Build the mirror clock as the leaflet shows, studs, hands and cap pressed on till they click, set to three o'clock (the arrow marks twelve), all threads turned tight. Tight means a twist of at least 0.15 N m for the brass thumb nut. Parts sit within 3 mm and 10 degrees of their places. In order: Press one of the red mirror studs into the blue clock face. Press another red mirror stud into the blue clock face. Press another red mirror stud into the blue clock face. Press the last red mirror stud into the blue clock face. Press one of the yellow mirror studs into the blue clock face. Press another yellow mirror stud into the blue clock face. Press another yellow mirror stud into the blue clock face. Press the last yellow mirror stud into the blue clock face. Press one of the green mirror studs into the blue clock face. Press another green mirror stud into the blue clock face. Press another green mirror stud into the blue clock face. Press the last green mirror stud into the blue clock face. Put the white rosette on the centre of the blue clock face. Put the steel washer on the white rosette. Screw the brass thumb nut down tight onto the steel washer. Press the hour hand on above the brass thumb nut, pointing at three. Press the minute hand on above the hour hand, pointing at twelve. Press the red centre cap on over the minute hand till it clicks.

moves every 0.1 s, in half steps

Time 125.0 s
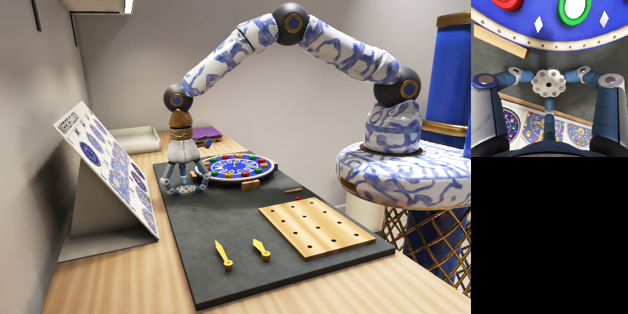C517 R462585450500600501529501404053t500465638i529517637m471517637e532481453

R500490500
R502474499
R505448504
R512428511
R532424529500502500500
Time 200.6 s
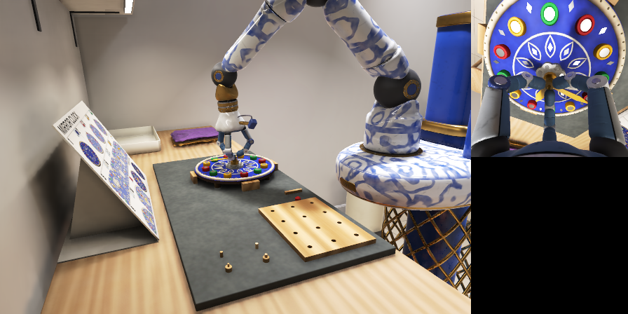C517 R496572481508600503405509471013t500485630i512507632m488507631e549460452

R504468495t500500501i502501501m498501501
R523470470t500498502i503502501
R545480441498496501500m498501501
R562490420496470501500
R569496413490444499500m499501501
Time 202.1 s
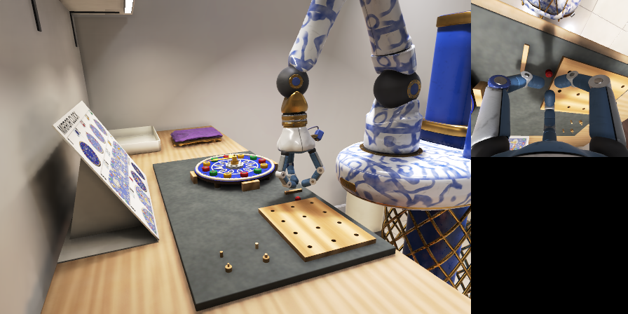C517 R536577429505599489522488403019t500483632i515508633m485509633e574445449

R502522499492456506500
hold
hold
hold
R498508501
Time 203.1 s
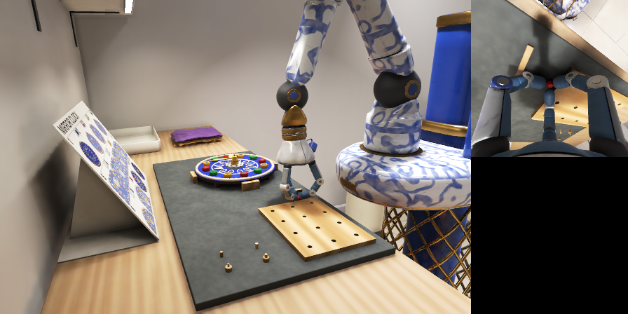C517 R536584429505599487534486407013t500486633i512507633m488507633e566449449

Rt500505500i495497500m505497500
R500502500t500505500i496497500m505497500
Rt500502500i500500499m500500499
R502502499t500501498i497498497m503499497
Rt500502496i494497495m505497495
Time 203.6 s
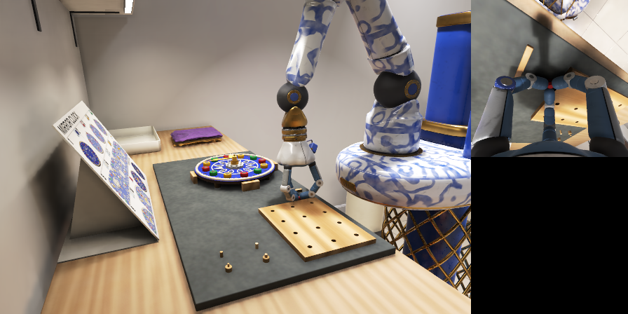C517 R536585429505599487534486407009t500489633i511506633m489506633e565449449

Rt500502497i494497496
hold
Rt500504498m506497497
hold
hold
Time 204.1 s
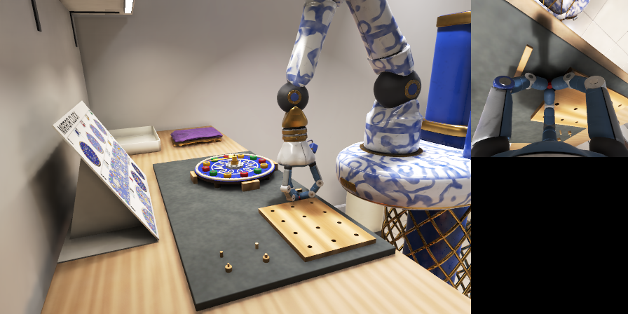C517 R536585429505599487534486407008t500488632i511506632m489506633e565449449

R500488500t500503498
R500472500t500504498i494497496m506496496
R497450502t500503498m505497496
R492434510i495497497
R477428530m506497496
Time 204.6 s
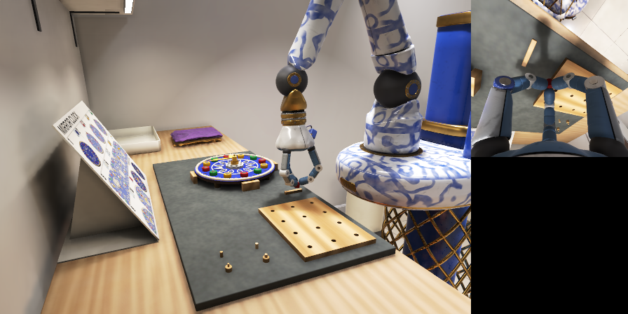C517 R535573431505599486534486407008t500488632i511506633m489506633e574445451

R460434551t500504498i494496496m507496495
R446456570i493496495
R440478579t500505497i492496494m507495494
R436494584
R434500585
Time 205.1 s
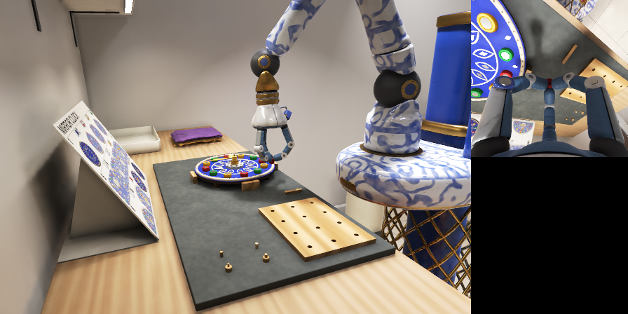C517 R520565450505599486534485407008t500488632i511506633m490506633e574444458

R435500587
R436500584
R436500584e453524517
R438502583
R444502574
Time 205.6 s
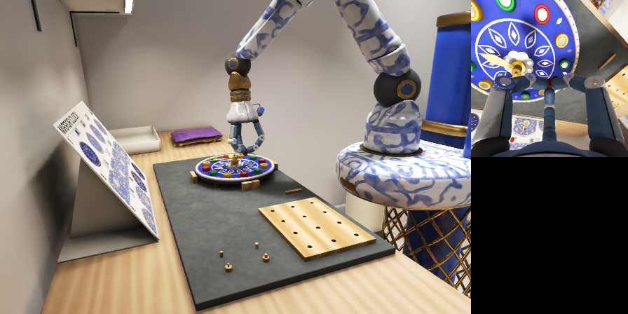C517 R503566472506599486534485407008t500488632i511506633m490506633e561450464

R452504566
R465506548
R477508530
R489504512
R498502504501500502500
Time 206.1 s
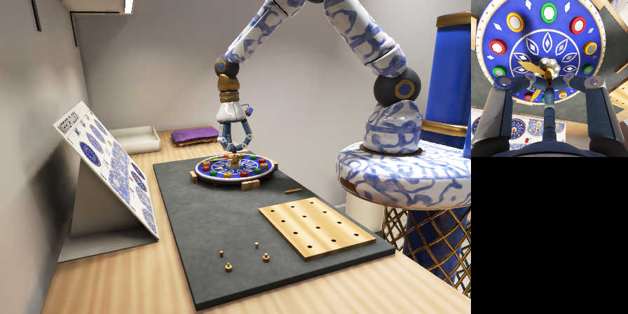C517 R496567481505599486534485407008t500488632i511506633m490506633e554455468

hold
hold
R499500498498500501500
R499502498493500500500
R499504498490500499500
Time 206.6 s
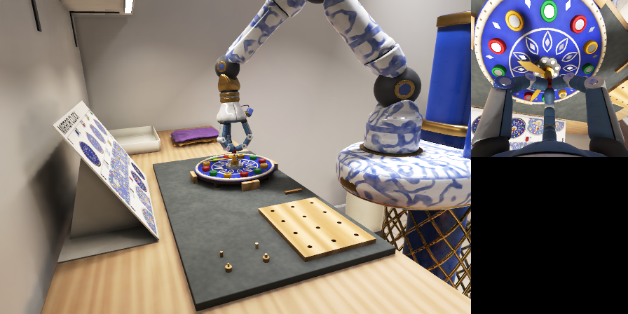C517 R496567481505598483534483408008t500488632i511506633m490506633e554456469

R499504498488500501500
R500506500490500499500
R501506502
R500508500
R502508499
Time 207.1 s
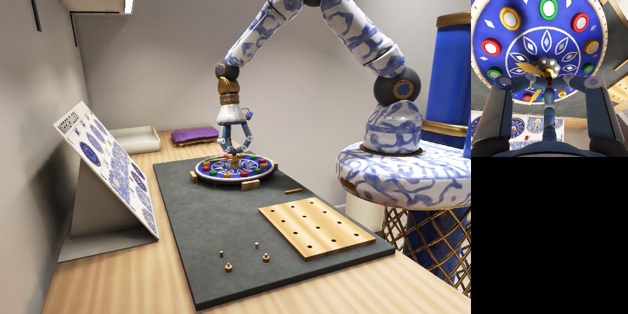C517 R496569480505597478534478409008t500488632i511506633m490506633e552457472

R500508500
hold
R500500500
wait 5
Rt500503499i495497497m505497497
Rt500501500i499499500m501499500
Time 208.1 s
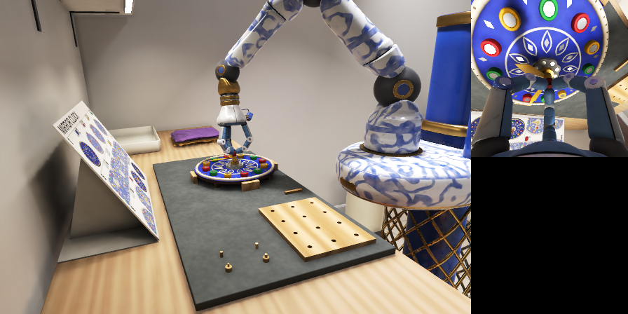C517 R496569481505597478534478409008t500488632i511506632m489506633e552457472

Rt500499500i501500500m499500500
Rt500498500i502501500m498501500
Rt500497500
Rt500497500i503502500m497502500
Rt500493500i506504500m494504500
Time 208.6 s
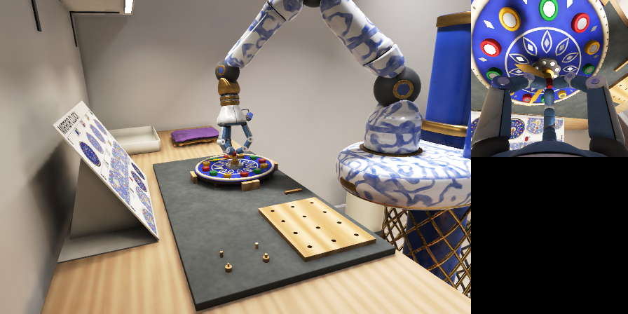C517 R496569481505597478534478409013t500486632i513507633m487507633e552457472

Rt500493500i506504500m493504500
Rt500494500i505503500m495503500
hold
hold
hold
R500500500504500502500
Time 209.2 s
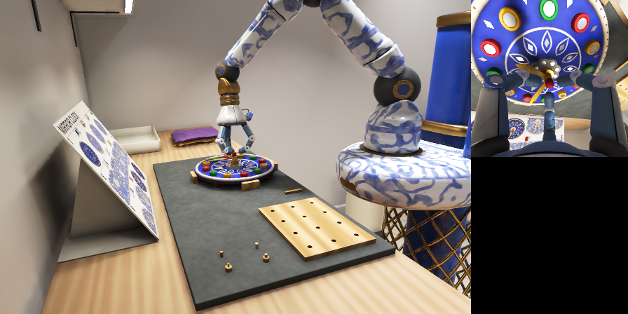C517 R496569481505597478534478409028t500478632i519511633m481511633e552457472

R501500497515500504500
R501500494525500505500
R501502494531500506500
R501502497526500507500t500505500i496497500m504498500
R502502499515500504500t500506500
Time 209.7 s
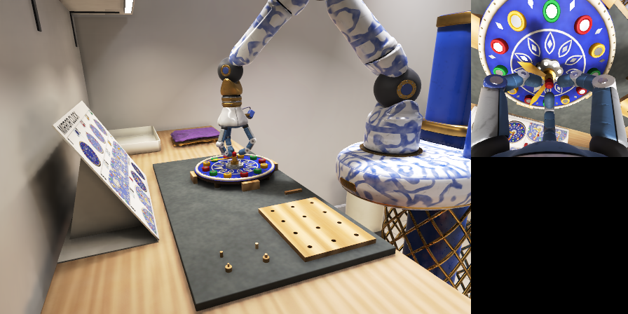C517 R496570480500600497535498406026t500479632i518511633m482511633e555454464

R500502500i496497500m504498500
Rt500504500i496497500m505497500
Rt500503500i496498500
Rt500503500i495498500m505497500
Rt500504500i495498500m505497500
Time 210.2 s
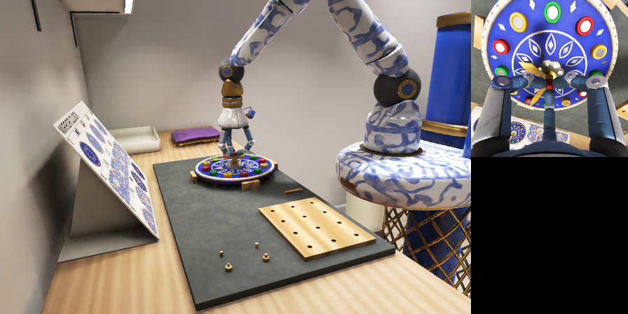C517 R496570480500600500535500406012t500486633i512507633m488507633e555454463

Rt500499500i499500500m505497500
Rt500501499i497498498m502499498
Rt500503497i494496495m505497495
Rt500505497
Rt500508495i490494492m509495492
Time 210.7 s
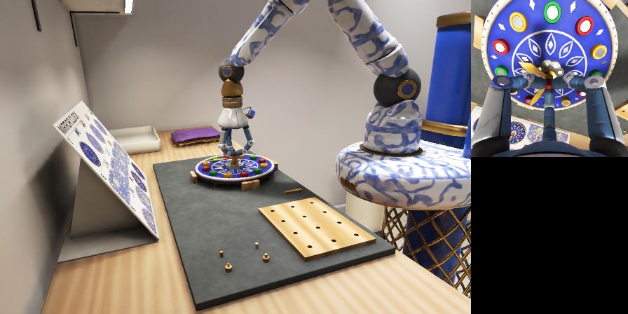C517 R496570480500600500535500406009t500486632i511506632m490506632e555454463

Rt500513491i483490486m516491486
R500502500t500517487i478487478m522488479
Rm522487478
R500502500t500518486i476486475m523486476
R500504500t500519485i475485473m524486474
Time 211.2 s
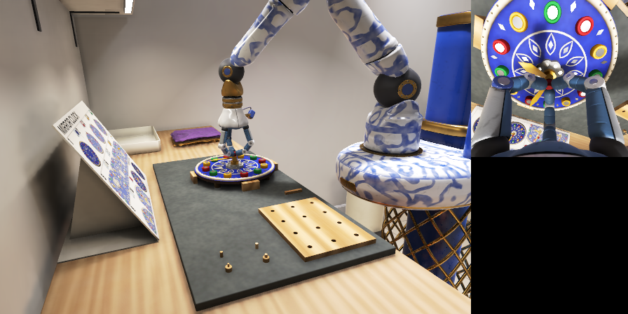C517 R496570480500600500535500406008t500487631i511506632m490506632e555454463

R500508500t500521483i473484469m526484470
R500514500t500522481i471483465m528483466
R500520500
R500526500t500522481
R500528500i471483466
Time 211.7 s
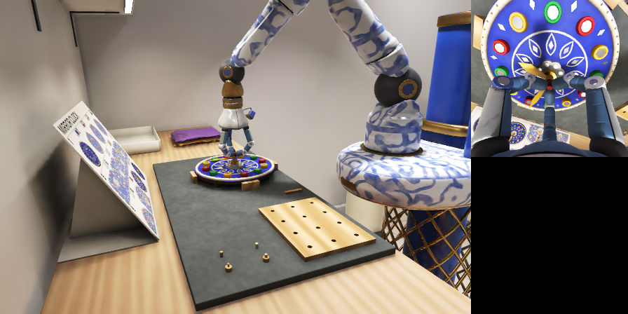C517 R496571481499600500535500406009t500488630i511507631m490506631e554455463

R502528499
hold
hold
R500510500t500514490i479488482m520488482
R500498500t500503499i495497498m505497498
R500496500t500499500i500501500m500501500
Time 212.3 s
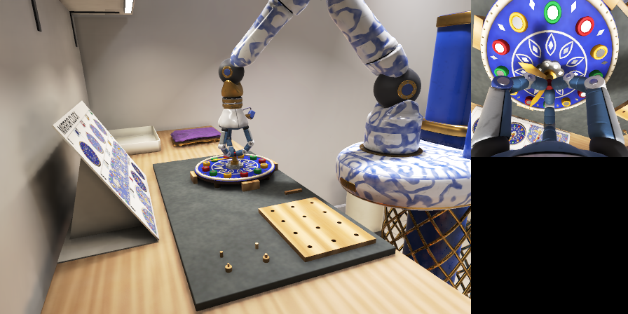C517 R496571480500600500535500406008t500487631i511506632m490506632e555454463

R500496500t500498499i501501499m499501499
Rt500498499i502501499m498501499
R500494500t500500499i499499499m501499499
R500480500t500496500i503502500m497502500
R504462499t500490501i509505501m490505501
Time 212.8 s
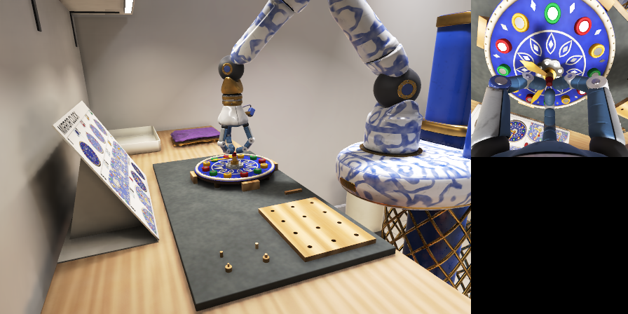C517 R496567480500600500535500406014t500484630i513508631m488507631e556454463

R521442496t500484502i514508501m485508501
R543430493t500483506i516509505m483509505
R570430489m488507505
R588438487i507504504
R589448486
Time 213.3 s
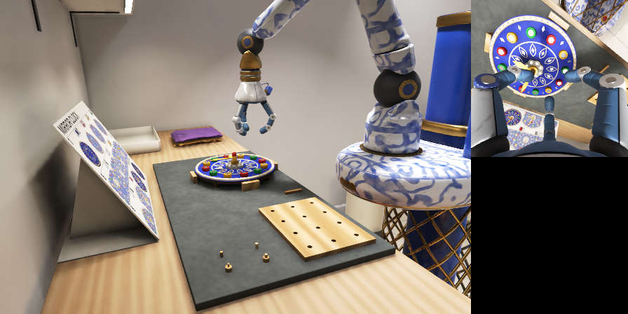C517 R512551478499600500535500406053t500465636i530517637m470517637e575443462

R582456489
R561468490i501500500
R542478494
R521490496
hold
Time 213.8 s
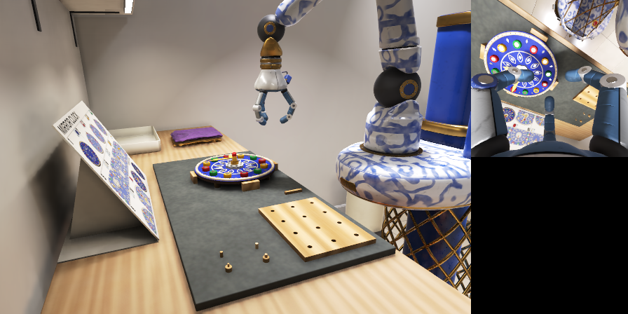C517 R524544476499600500535500406054t500465636i531518637m470517637e592439463

R500500500
hold
hold
hold
hold
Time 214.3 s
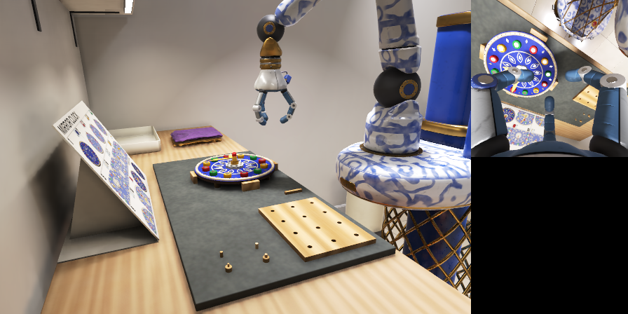C517 R524544476500600500535500406054t500465636i531518637m470517637e592439463

hold
hold
hold
hold
hold
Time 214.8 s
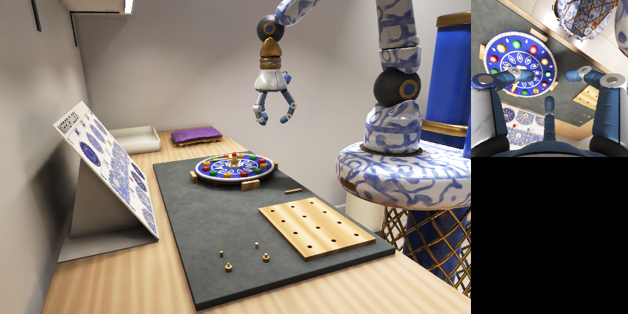C517 R524544476500600500535500406054t500465636i531518637m470517637e592439463

done
